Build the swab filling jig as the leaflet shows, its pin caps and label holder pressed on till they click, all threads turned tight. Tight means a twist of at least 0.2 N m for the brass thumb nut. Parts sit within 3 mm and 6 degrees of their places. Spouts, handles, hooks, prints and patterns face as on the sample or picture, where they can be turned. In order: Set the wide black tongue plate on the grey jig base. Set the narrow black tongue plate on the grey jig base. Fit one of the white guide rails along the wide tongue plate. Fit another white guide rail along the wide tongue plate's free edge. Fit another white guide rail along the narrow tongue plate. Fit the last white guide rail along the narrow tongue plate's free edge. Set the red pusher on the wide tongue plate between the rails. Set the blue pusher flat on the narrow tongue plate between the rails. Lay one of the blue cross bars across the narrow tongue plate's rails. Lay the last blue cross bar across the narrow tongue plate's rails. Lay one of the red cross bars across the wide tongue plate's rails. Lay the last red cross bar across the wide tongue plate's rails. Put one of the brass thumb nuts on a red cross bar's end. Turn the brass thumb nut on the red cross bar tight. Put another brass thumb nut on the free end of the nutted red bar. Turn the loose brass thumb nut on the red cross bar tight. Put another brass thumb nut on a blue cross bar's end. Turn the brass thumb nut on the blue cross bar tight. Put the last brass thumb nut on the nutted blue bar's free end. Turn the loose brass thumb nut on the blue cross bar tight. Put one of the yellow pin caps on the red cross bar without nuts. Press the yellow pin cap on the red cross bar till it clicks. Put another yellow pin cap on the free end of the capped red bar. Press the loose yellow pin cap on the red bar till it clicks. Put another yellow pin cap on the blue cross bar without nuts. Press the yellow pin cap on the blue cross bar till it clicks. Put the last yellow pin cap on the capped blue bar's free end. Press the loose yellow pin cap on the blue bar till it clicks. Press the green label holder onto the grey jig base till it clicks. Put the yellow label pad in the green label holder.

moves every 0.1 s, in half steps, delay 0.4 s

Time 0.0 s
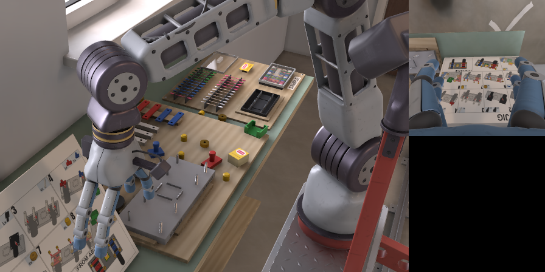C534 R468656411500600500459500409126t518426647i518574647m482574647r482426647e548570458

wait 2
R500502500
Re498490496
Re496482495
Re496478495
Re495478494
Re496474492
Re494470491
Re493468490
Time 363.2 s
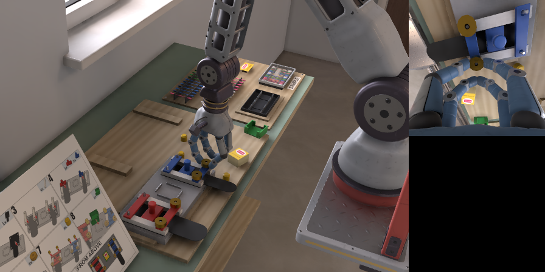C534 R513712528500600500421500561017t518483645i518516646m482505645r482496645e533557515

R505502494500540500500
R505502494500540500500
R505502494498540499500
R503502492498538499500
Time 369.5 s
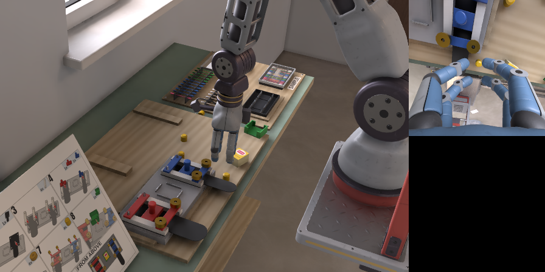C534 R521705524500600500510500600021t519480645i518517645m482517645r482483646e540550511

R506520502500484500500
hold
hold
R499502502500494500500
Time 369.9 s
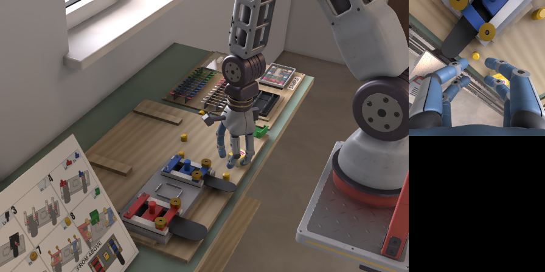C534 R527710527500600499459500591027t519478647i518522646m482521646r482479646e539553517

R497504500500486500500
R496508502500478500500
R496510502500474500500
R498512503500474500500
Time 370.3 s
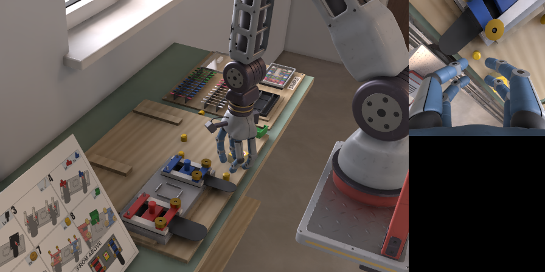C534 R528712527500600500452500588028t519478647i518522646m482522647r482478647e538555519

R498512503502476501500
R498518503502484501500
R497524500500492500500t500502500i500499500m500498500r500502500
R497528500i500498499m500498499r500503499
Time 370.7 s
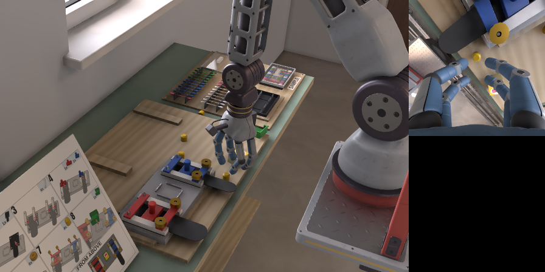C534 R527714527500600500441500581028t519478647i518522646m482522647r482478647e536557520

R498526499t500505499i500493498m500492498r500508498
R501518498t500502500i500498500m500498500r500502500
Rt500502500i500498500m500497500r500503500
Rt500505498i500494498m500493498r500507498
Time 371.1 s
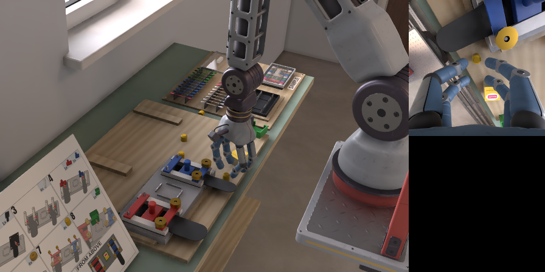C534 R527717528500600500431500573027t519478647i518522646m482522647r482479647e534560522

Rt500501501i500500501m500500501r500500501
Rt500503501i500498501m500498501r500502501
Rt500499500i500500501m500501500r500500501
Rt500505498i500492498m500492498r500508498
